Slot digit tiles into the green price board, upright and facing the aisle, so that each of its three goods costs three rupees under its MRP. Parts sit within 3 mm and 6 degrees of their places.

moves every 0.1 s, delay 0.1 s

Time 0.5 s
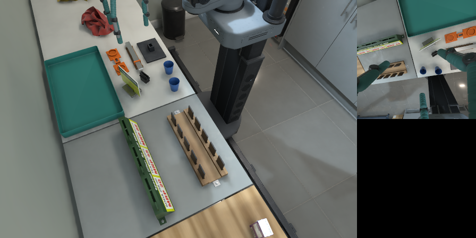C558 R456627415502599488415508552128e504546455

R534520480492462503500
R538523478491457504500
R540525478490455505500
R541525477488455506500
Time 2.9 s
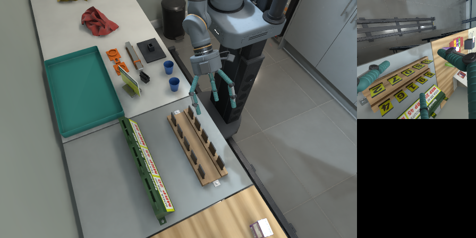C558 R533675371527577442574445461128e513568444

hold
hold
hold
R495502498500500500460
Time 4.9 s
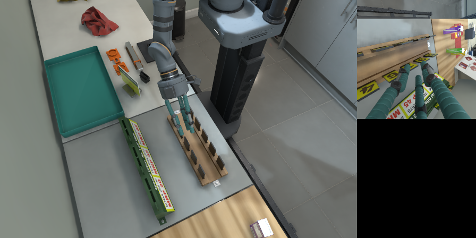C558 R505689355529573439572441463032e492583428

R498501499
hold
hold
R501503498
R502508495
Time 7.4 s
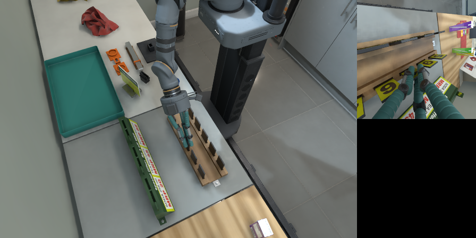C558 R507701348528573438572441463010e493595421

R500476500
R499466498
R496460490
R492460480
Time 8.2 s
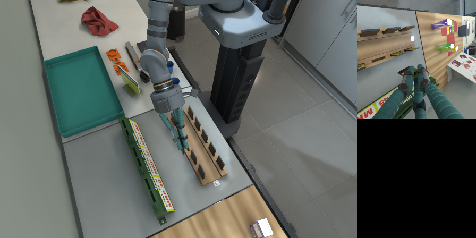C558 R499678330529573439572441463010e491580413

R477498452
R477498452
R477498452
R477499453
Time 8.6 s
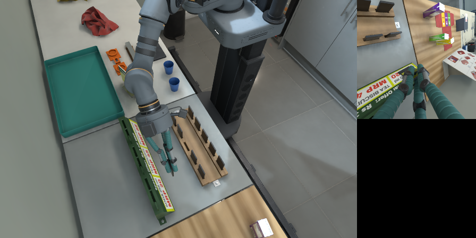C558 R490677310529574439572441463010e489590399

R475503461
R474507470
R478508480498500500500
R484508489
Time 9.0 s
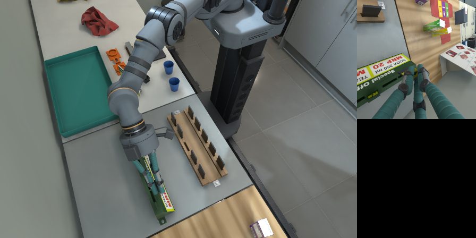C558 R480679297529574439572441464010e488609390

R491505495
hold
R499500500
hold
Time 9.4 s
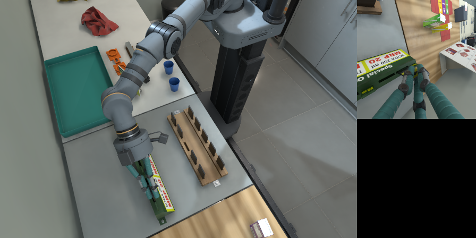C558 R478681295529573438572441464010e487616390

hold
R500502499500501501500
R500503499
R500505500500501501500
R499506500
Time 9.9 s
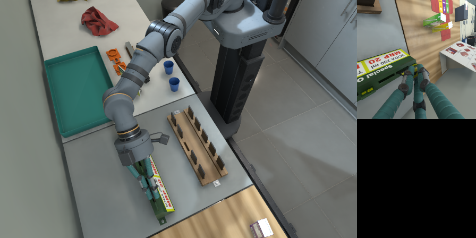C558 R478682295528573438572441463010e488614390

R500506500
R500505500
R500505500
R500505500
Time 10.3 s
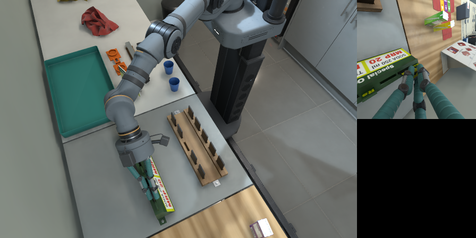C558 R478684295527573438572442463010e488616390

R500505500
R500505500
R500505500
R500505500
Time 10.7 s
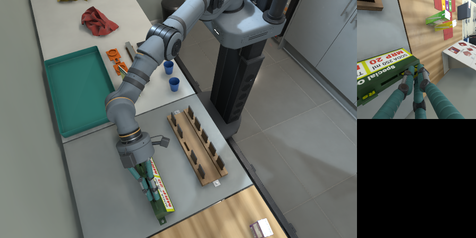C558 R478686295527573438572442463010e488618390

R500504500
hold
hold
R500501500500500500512
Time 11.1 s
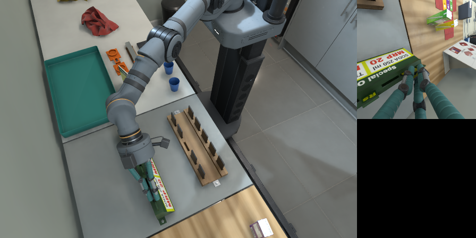C558 R478687295527573437572442463010e488619390

hold
hold
hold
R500498500500500500510
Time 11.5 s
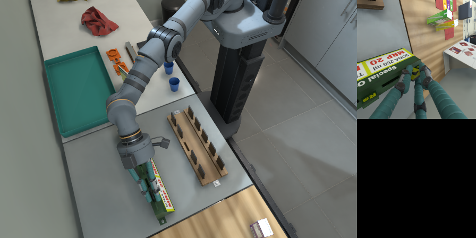C558 R478688295527573438572442463022e488619390

R500493500
R500485501
R502473504
R505469511
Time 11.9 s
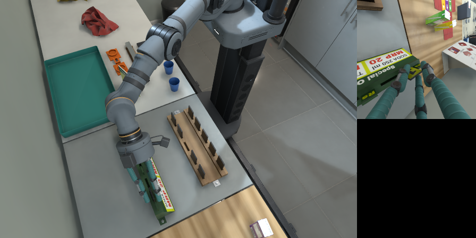C558 R478683295527573437572442463032e487611391

R511480523
R516494533
R519502540501499499500e498467528
R521506545e499473530
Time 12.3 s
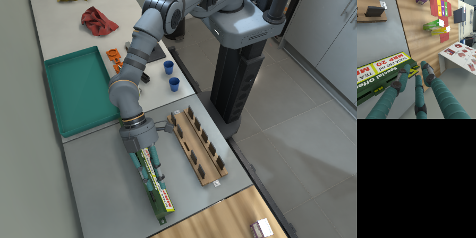C558 R483676306527573437572442463032e487592399

R521508549
R522508548
R523508547
R523508547
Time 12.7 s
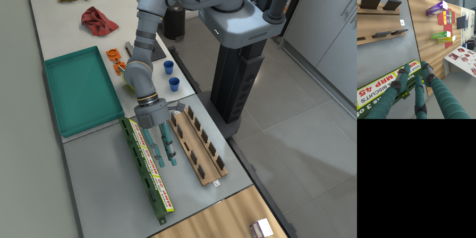C558 R493679328527573437572442463032e488583413

R523508548
R523508547501499499500
R523508546
R522508546
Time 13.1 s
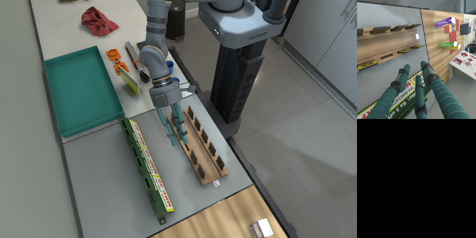C558 R501682346527574438572442463032e493580428

R522508546501499499500
R522507546
R521509543501499499500
R519511538
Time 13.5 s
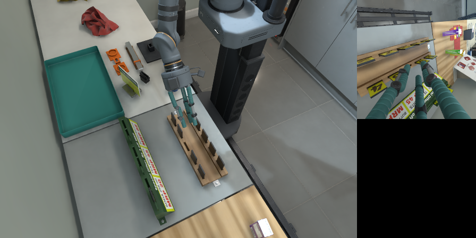C558 R511685369527574438573442463032e498579441

R514511528e506502509
R509508517
R504505507
R502502503
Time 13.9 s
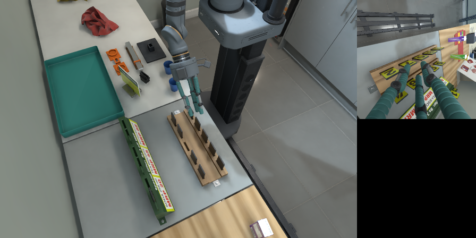C558 R516689377528574439572442463032e501580444

hold
hold
R500504497
R502508494
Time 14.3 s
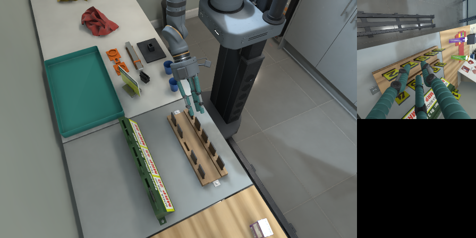C558 R516689377528574439572442463032e501580444

R504514491
R505520489
R505522488
R504520490
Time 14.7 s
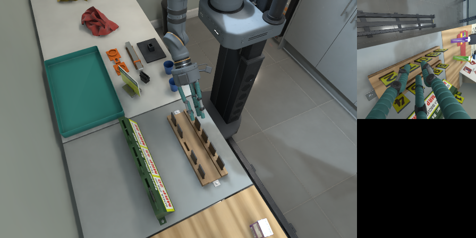C558 R518696373528574439572442463032e501588438

R503515493
R502510496
R501505498
hold
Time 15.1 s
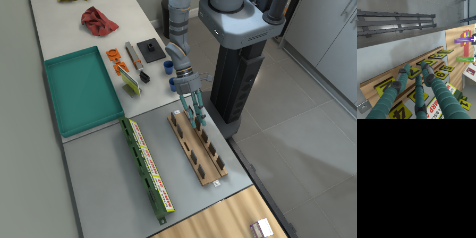C558 R519702371528574439572442463032e502592436

hold
R500500500500500500468
hold
hold
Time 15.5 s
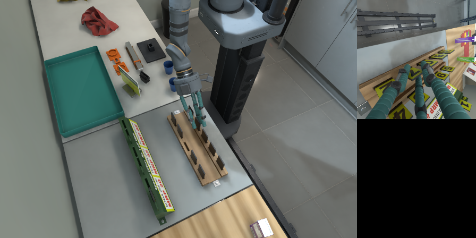C558 R519702370528574439572442463026e502593436

hold
hold
hold
hold
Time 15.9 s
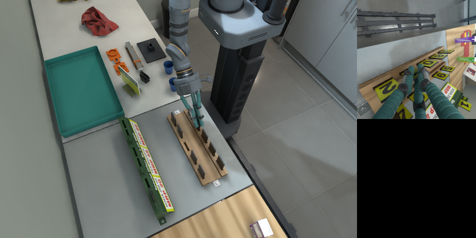C558 R519702370528574439572442463011e502593436

hold
R500499500
R500493500
R500485500
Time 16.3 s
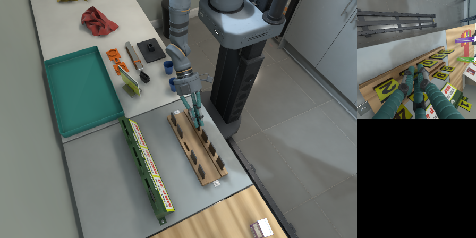C558 R519702370528574439572442463010e502591436

R499473500
R498463497
R493458488
R486459476
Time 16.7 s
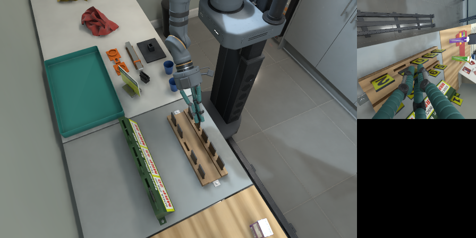C558 R518689369528574439572442463010e502579439

R478472464
R473486456
R470494453
R469497453
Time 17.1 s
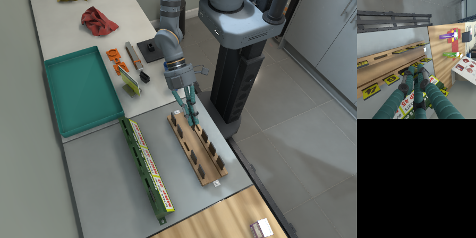C558 R508678354529574440572442463010e495576429

R469498453
R469498452
R469499452
R469499452
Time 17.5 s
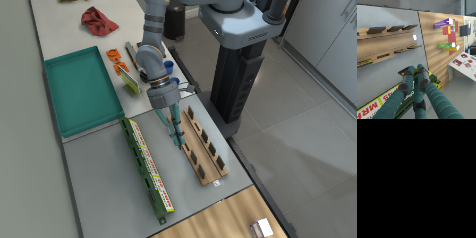C558 R495678333529574440572442463010e488581414

R469498452
R469499454
R468503460
R468507467
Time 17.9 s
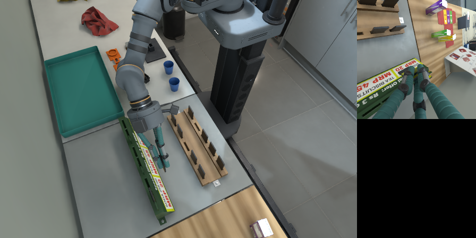C558 R483677314529575440572442463010e484593401

R473509479
R482508489499501501500
R491504496
hold
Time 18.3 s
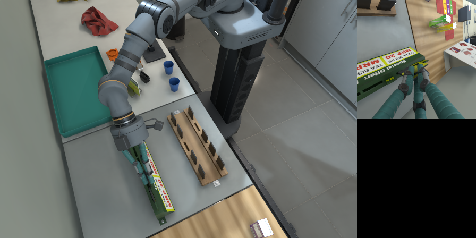C558 R473681306528574439572442463010e482604397

hold
hold
R500501500
R500503500499501500500
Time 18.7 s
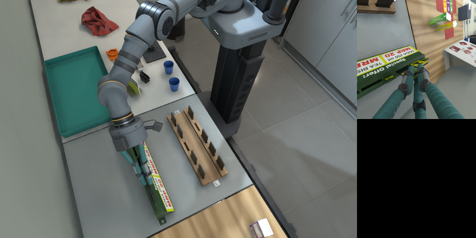C558 R473681306528574439573442463010e482604397

R501504500
R500505500
R500505500
R500506500
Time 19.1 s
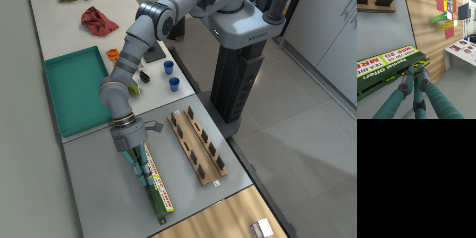C558 R473683306527574438572442462010e482605397

R501505500
R500505500
R500505500
R500505500
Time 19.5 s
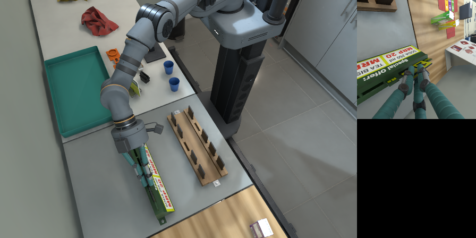C558 R473685306527574438572442462010e481606397

R500505500
R500505500
R500505500
hold
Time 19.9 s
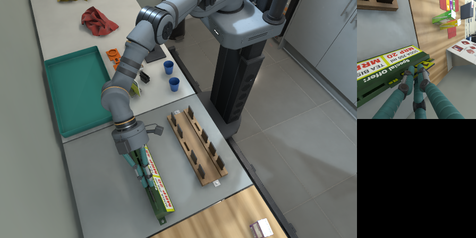C558 R473688306527574438572442462010e481608396

hold
R500500500500500500512
hold
hold
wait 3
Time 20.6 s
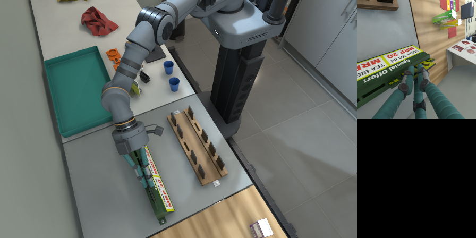C558 R473688306527574438572442462014e481608396

hold
hold
R500500500500500500510
R500497500
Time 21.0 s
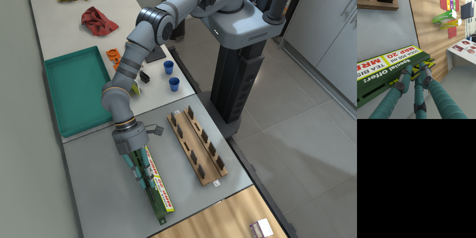C558 R473688306527574438572442462026e481608396

R500491500
R501480502
R502470506
R504473519
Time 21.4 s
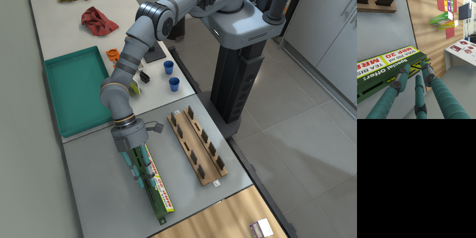C558 R473680307527574438572442462032e482601398

R508488536501499500500
R510500548
R511505551
R512508551501499500500
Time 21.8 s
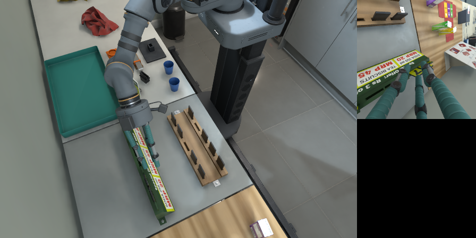C558 R477677325526574438573443462032e481586410

R513509550
R513509550
R512508550502499499500
R512508550e499488526
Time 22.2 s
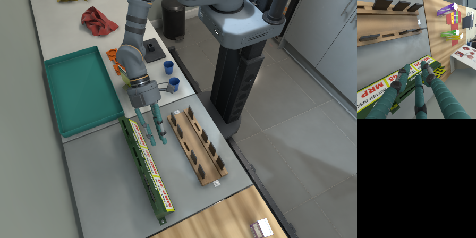C558 R482681346526575439573443462032e481580424

R512508550e499489526
R512509550e499494527
R512509549e501495529
R511510546
